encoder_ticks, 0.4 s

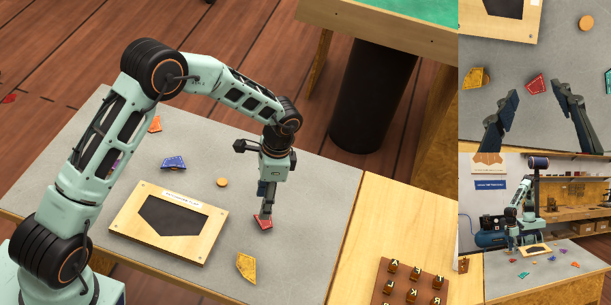R joints 14 41 -25 93 21 51 -159, 483 -285 93, -1 0 -100, 93 37 -1, 62. Torso joints 413. Base. Camera -469 -412 1209, 68 17 -71, 34 -94 10
2210,2515,1763,3104,2282,2630,238,62,413,0,0,2048

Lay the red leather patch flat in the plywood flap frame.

2224,2527,1779,3118,2294,2595,230,62,413,0,0,2048
